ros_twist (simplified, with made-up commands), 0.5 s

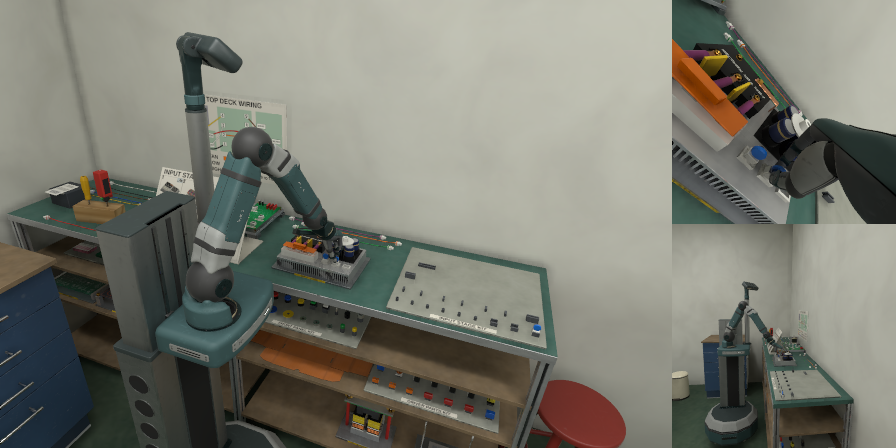R 225 483 82, 18 1 -98, 12 99 3, 0, tips 15 38 124, 16 54 125, 7 45 63. Base. Camera 628 -733 867, -28 84 -45, 94 34 4

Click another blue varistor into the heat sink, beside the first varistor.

twist: {linear: {x: 0.000, y: 0.000, z: -0.025}, angular: {x: 0.00, y: 0.01, z: 0.00}}
gripper: {position: 0.000}
thumb: {thumb_x: 0.000, thumb_y: 0.000, thumb_z: 0.000}
index: {index_x: 0.000, index_y: 0.000, index_z: 0.000}
middle: {middle_x: 0.000, middle_y: 0.000, middle_z: 0.000}
cmd_vel: {linear: {x: 0.000, y: 0.000}, angular: {z: 0.000}}
